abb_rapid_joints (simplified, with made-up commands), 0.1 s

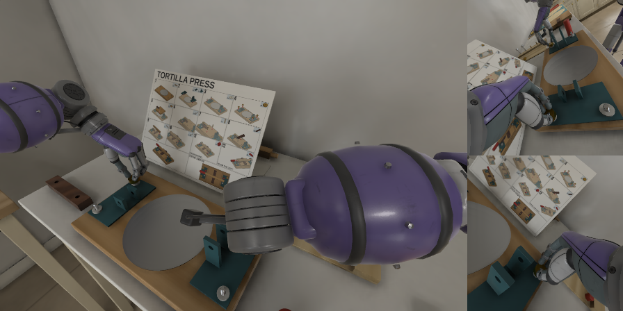R joints 117 15 -99 121 49 -94 108, 429 48 67, 0 0 -100, 100 -1 0, 12, tips 17 34 124, 24 60 126, 6 62 127, -10 40 66. L joints 112 62 -91 58 128 -83 -91, 525 395 69, 0 1 -100, -12 99 1, 10, tips 15 -34 125, 25 -59 125, 6 -59 125, -10 -40 66. Torso joints 410. Base. Camera 178 22 445, 78 20 -59, 25 -97 0
T_ROB_R: MoveAbsJ [117.3,15.2,-99.3,121.4,49.5,-94.0,108.3], v10, fine, tool0;
T_ROB_R: g_MoveTo 12.1;
T_ROB_R: Set_thumb [17.5,34.2,124.4];
T_ROB_R: Set_index [24.2,60.4,125.7];
T_ROB_R: Set_middle [5.8,62.2,127.0];
T_ROB_R: Set_ring [-10.1,40.2,66.5];
T_ROB_L: MoveAbsJ [112.3,61.6,-90.7,58.2,127.6,-82.7,-90.8], v10, fine, tool0;
T_ROB_L: g_MoveTo 10.0;
T_ROB_L: Set_thumb [14.7,-34.1,124.5];
T_ROB_L: Set_index [24.5,-59.0,124.9];
T_ROB_L: Set_middle [6.3,-59.4,124.8];
T_ROB_L: Set_ring [-9.7,-40.4,65.8];
Set_torso [409.7];
Set_base [0.0,0.0,0.0];

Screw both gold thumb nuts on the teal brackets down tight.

T_ROB_R: MoveAbsJ [120.2,23.9,-101.3,124.7,48.7,-73.7,84.0], v400, fine, tool0;
T_ROB_R: g_MoveTo 8.7;
T_ROB_R: Set_thumb [14.2,33.4,124.4];
T_ROB_R: Set_index [23.3,57.9,125.0];
T_ROB_R: Set_middle [5.9,56.2,124.0];
T_ROB_R: Set_ring [-10.0,40.2,66.7];
T_ROB_L: MoveAbsJ [112.8,71.5,-91.1,74.8,123.0,-64.6,-64.6], v800, fine, tool0;
T_ROB_L: g_MoveTo 11.9;
T_ROB_L: Set_thumb [14.6,-34.3,124.5];
T_ROB_L: Set_index [23.9,-59.3,125.6];
T_ROB_L: Set_middle [6.3,-62.8,126.6];
T_ROB_L: Set_ring [-9.7,-39.9,65.5];
Set_torso [408.9];
Set_base [0.2,-0.1,0.0];
